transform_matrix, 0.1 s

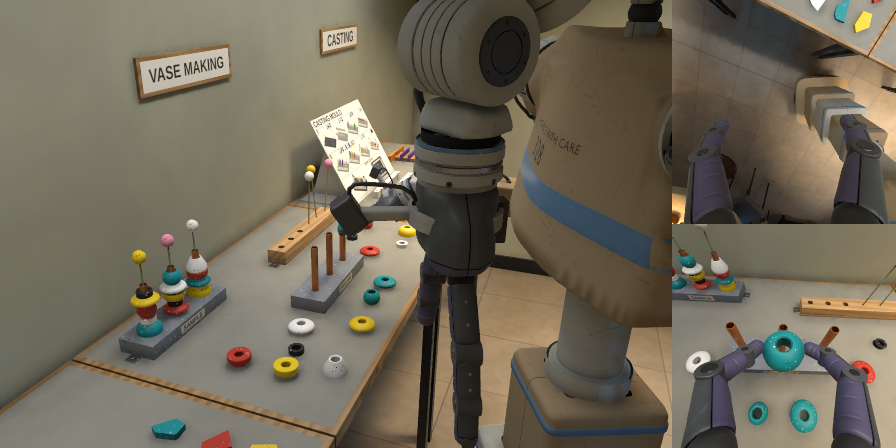R 352 -432 157, 74 -34 -58, -41 -91 0, 44, tips 0 -31 146, 0 30 146. L 323 368 371, 0 0 -100, 0 -100 0, 126, tips 0 75 146, 0 -74 147. Base. Camera 418 744 640, -3 -93 -38, -100 3 -1
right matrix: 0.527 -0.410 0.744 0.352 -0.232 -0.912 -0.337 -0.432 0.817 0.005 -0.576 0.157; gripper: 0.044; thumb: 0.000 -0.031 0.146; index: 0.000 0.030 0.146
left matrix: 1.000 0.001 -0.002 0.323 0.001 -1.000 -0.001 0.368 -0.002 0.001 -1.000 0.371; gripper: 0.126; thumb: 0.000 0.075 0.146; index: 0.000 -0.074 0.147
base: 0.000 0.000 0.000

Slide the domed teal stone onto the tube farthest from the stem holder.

right matrix: 0.550 -0.287 0.784 0.395 -0.167 -0.958 -0.233 -0.402 0.818 -0.003 -0.575 0.172; gripper: 0.030; thumb: 0.000 -0.024 0.144; index: 0.000 0.020 0.144
left matrix: 1.000 0.001 -0.003 0.324 0.001 -1.000 0.000 0.368 -0.003 0.000 -1.000 0.371
